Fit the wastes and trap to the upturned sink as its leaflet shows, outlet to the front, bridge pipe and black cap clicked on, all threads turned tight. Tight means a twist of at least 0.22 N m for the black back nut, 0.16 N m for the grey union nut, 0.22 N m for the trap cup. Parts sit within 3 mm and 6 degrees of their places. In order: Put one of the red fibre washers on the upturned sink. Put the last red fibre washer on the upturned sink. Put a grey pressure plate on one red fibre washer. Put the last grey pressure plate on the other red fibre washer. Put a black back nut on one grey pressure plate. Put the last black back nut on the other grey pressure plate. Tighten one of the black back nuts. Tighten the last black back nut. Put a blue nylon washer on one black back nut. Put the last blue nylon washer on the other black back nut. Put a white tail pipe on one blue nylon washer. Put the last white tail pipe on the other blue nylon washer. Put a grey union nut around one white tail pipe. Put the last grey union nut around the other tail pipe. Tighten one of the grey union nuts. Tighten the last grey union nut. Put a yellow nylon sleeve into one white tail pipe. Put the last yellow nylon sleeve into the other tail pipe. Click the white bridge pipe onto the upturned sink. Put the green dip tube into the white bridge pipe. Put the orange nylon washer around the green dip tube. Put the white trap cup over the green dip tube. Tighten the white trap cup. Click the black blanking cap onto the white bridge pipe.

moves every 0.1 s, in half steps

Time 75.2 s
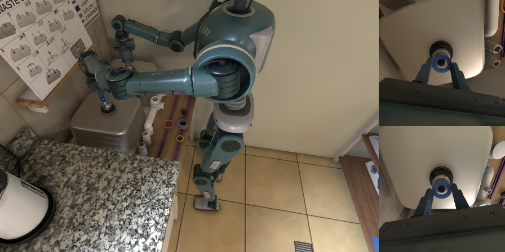C551 R416682516500600500600500508040e489646508 L403682436500600500578500437040e452612381

R498524500 L498526500
R500526500 L500526500
R502524500 L500524500
R502518500 L498520500
R500510500
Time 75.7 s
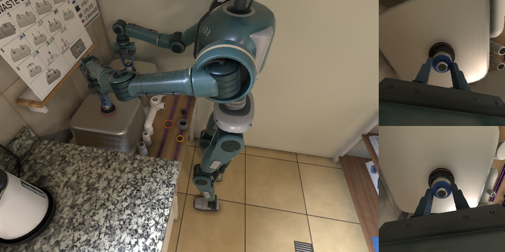C551 R416686516500600500600500508040e490647508 L403688436500600500578500437040e453615383

L500506500
hold
hold
R500508500500500500515 L500506500500500500515
hold
hold
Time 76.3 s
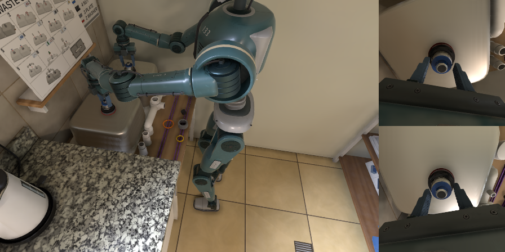C551 R416688516500600500600500508054e490647508 L403689436500600500578500437055e453616383

hold
hold
hold
R498490500 L500490500
R498472500 L500472500e493480495
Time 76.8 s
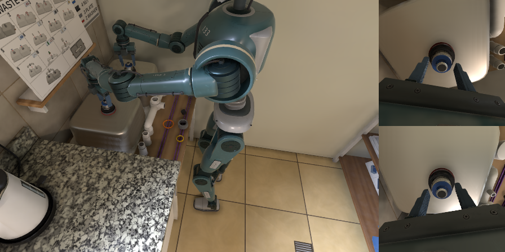C551 R416686516500600500600500508055e490647508 L403687436500600500578500437055e453616383

R503466490500498502500 L503456494500506500500e492468479
R511476469500492504500 L512450481500516500500
R518492440501488508500 L523458466500526500500
R524500415501484512500 L535474448500532500500
R531510403501480512500 L546490435500534500500
